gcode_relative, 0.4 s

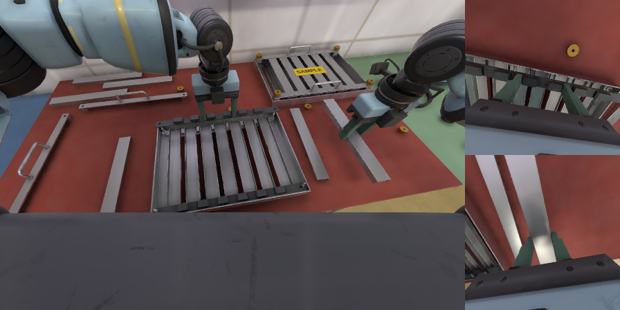R 453 -328 80, 1 0 -100, 17 -99 0, 36. L 538 42 70, 1 0 -100, 17 -99 0, 79. Base. Head 0 60. Camera 189 0 420, 50 0 -87, 0 -100 0

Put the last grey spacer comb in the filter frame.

T1 G91 G1 X0.0 Y0.0 Z0.0 A0.0 B0.0 C0.0 S27.4
T2 G91 G1 X-0.6 Y-0.1 Z-13.2 A0.5 B0.0 C0.0 S71.0
